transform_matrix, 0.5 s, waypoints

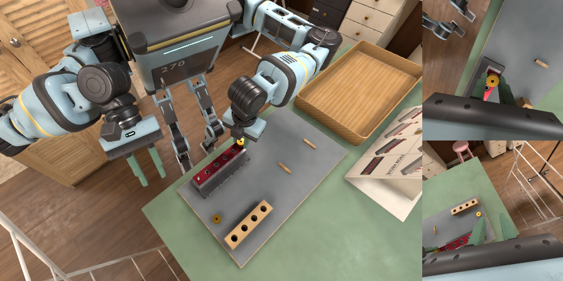R 533 -250 268, 64 -1 -77, 0 -100 1, 31. L 477 22 114, 0 1 -100, 88 47 0, 25. Base. Camera 761 -202 702, -48 20 -85, 46 89 -5
right matrix: 0.765 0.001 0.644 0.533 0.007 -1.000 -0.008 -0.250 0.643 0.011 -0.765 0.268; gripper: 0.031
left matrix: -0.473 0.881 -0.003 0.477 0.881 0.473 0.005 0.022 0.006 -0.001 -1.000 0.114; gripper: 0.025
base: 0.000 0.000 0.000

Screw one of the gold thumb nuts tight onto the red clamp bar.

right matrix: 0.766 0.001 0.643 0.534 0.007 -1.000 -0.008 -0.250 0.643 0.011 -0.766 0.268
left matrix: -0.982 0.186 0.000 0.478 0.186 0.982 0.006 0.022 0.001 0.006 -1.000 0.115; gripper: 0.040
